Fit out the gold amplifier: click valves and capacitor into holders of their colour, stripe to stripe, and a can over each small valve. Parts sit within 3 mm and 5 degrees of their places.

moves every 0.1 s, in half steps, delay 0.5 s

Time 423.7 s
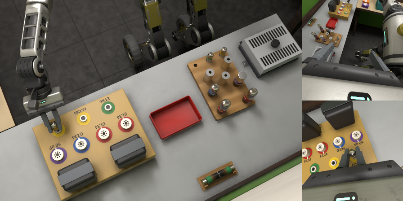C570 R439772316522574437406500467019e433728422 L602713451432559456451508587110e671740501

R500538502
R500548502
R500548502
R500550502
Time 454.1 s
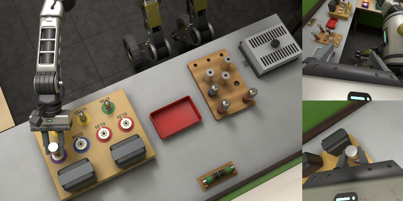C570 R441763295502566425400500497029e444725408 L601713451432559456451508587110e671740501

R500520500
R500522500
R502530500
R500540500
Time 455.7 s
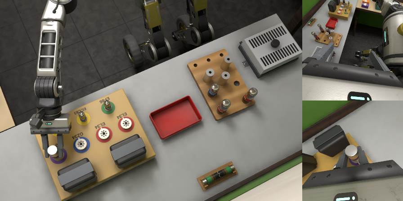C570 R440769294502563422400500497029e444728408 L602713452432559456451508587110e671740502

R502494500502500500516
hold
hold
hold
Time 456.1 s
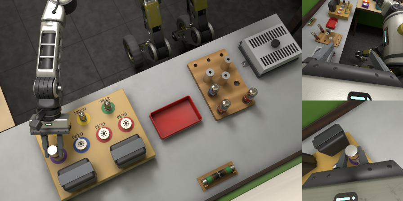C570 R440769294502565424400500497029e445727408 L601713451432559456451508587110e671739502

R500496502
R503464510500498500500
R507430520
R520412537500496500500
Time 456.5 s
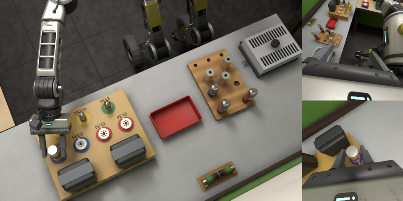C570 R440768294502565424400500497045e445727408 L602713451432559456451508587110e671739502

R535414552502492500500
R552432566502490498500
R567454573502488498500
R579476577502486500500
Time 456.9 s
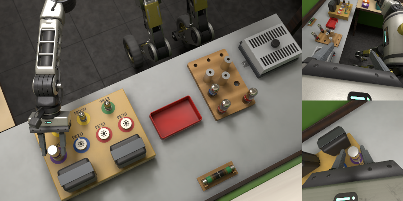C570 R440763296503565424400500496045e444726409 L601713451432559456451508587110e671739502

R583492580504486500500
R587502580504486500500
R587506578504484500500e484518533
R591510574504482500500e488516527
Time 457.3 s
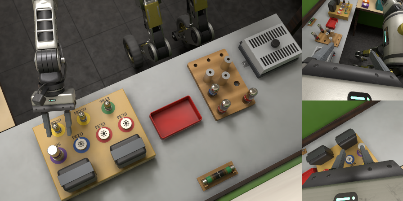C570 R449747308507566425400500491045e436722418 L602713451432559456451508587110e671739502

R594512570504482498500e493510518
R598512567504482500500e497502508
R600518563504482500500
R602520557504482500500
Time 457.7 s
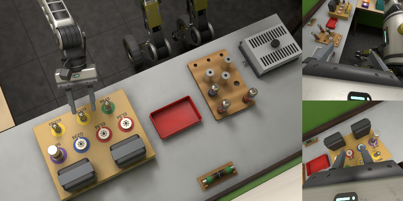C570 R466745325514567427402500481045e430725428 L601713451432559456451508587110e671739502

R605520553504482500500
R607520545502482500500
R608522541502482500500e527480454 Le500498500
R608524535504482500500
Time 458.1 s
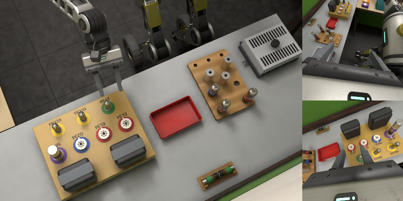C570 R486747340522569431405499469045e428727431 L601713451432559456451508587110e671740501

R608524529502484500500
R608530527502484500500
R609528525502484500500
R609528523502486502500e575482431
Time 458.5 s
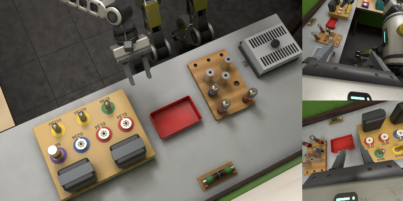C570 R508752351531570436410500457045e431726426 L601713451432559456451508587110e671740501

R609532521502488502500e583480433
R601536519502490500500
R589540518502490500500
R569542515
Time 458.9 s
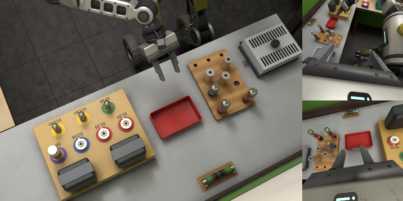C570 R532757357538571441416500446045e440721413 L601713451432559456451508587110e671740501

R547540511500496500500
R522526505
R506510502
hold
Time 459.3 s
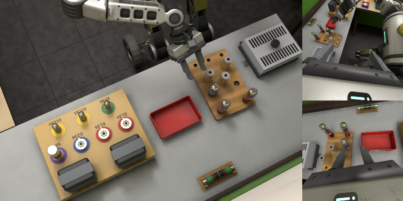C570 R554764362542573445421500439045e457718399 L602713451432559456451508587110e671740501

hold
R515512479
R531526458
R537536452e539510485
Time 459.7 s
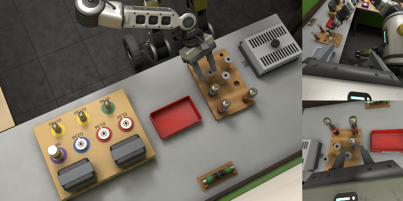C570 R563771364543573447422500437045e467721394 L602713451432559456451508587110e671740501

R533536458
R522536471
R511534485
R504522494
R502510500
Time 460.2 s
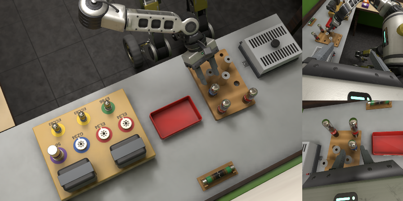C570 R566774360543573447422500437045e471722392 L601713451432559456451508587110e671740501

R500504500
hold
hold
R500500500500500500460
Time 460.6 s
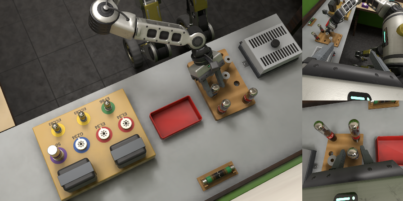C570 R571782353543573447422500437045e477726390 L602713451432559456451508587110e671740501

R500500500500500500460
R500500500500500500466
hold
R500496500
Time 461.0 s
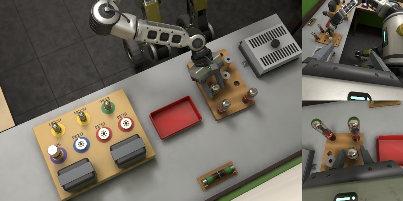C570 R571783353543573447422500437045e478726390 L602713451432559456451508587110e671740501

R498474500
R490448497
R465442486500504500500e465466512
R436448472500508500500
R414458462500512500500
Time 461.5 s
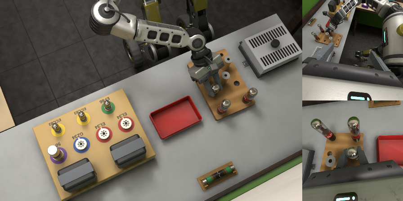C570 R571783353543573447422500437028e478726390 L602713451432559456451508587110e671740501

R403464457500514500500
R397470455500516500500
R395474455500518500500e439494536
R395476455500520500500e445494536
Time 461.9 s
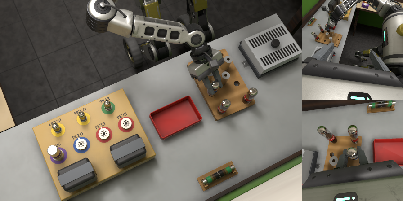C570 R568775352543573446422500438028e474722391 L602713451432559456451508587110e671740501

R395480455500520500500e452502535
R395484455500520500500e458504533
R395484453500522500500e462506532
R393486453500522500500e468506528
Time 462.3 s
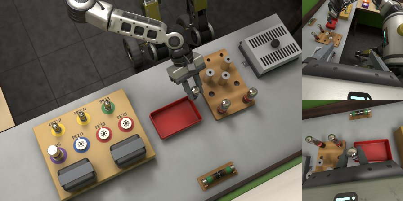C570 R548767343537573442416500446028e459720398 L602713451432559456451508587110e671740501

R393490455500522500500e472506526
R393494455498522502500e476504524
R393496455500520502500
R393498455500520500500
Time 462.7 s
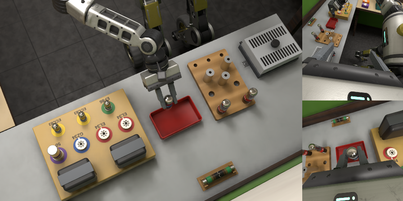C570 R525762333529573437409500459028e448720405 L601713451432559456451508587110e671740501

R393500455500520500500
R393504455500518500500
R397506457500516500500
R402508459498514500500
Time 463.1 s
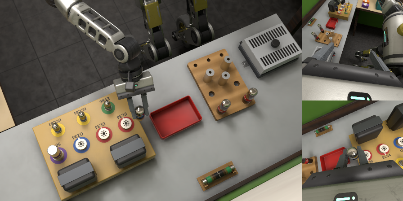C570 R502760323518572433403500474028e442721411 L601713451432559456451508587110e671740501

R412510464498510502500
R432516471500506502500
R453518481500504500500
R477512490e504496494
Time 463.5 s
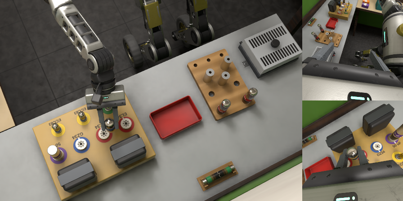C570 R479760313509573432401501488028e440723413 L602713451432559456451508587110e671740501

R492504497
hold
hold
hold
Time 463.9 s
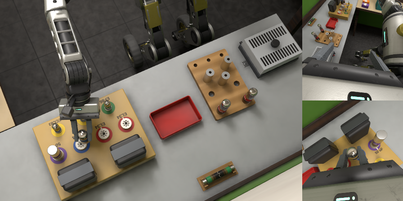C570 R461763305503573431400500495028e440724412 L601713451432559456451508587110e671740501

hold
R500508500
R498518500
R498522500
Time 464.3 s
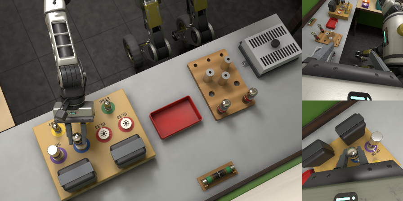C570 R458764303503572431400500496028e441723412 L601713451432559456451508587110e671740501

R500520500
R502528500
R500538500
R500542500
R500554502
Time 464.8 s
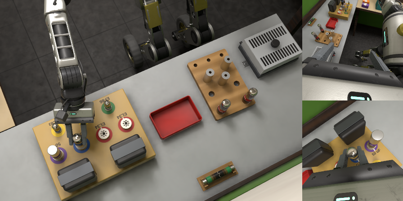C570 R457767303503573431400500496028e441724412 L602713451432559456451508587110e671740501

R500556502
R500554502
R500540502
R500522502
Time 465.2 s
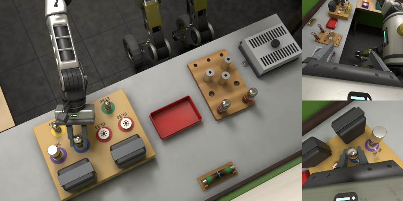C570 R458770303503572430400500496028e441725412 L602713452432559456451508587110e671740501

R500510504
R500498502
R500496502
hold
